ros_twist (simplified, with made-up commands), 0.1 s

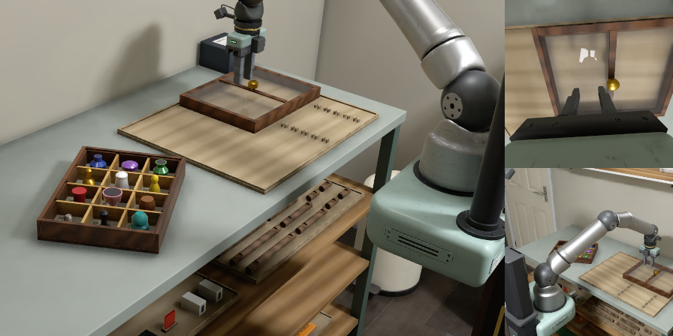R 667 -169 93, 0 0 -100, 2 -100 0, 35. Camera -344 1392 834, 46 -75 -47, -83 -56 8

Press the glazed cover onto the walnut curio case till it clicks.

twist: {linear: {x: 0.000, y: -0.149, z: 0.002}, angular: {x: 0.02, y: 0.00, z: -0.13}}
gripper: {position: 0.035}
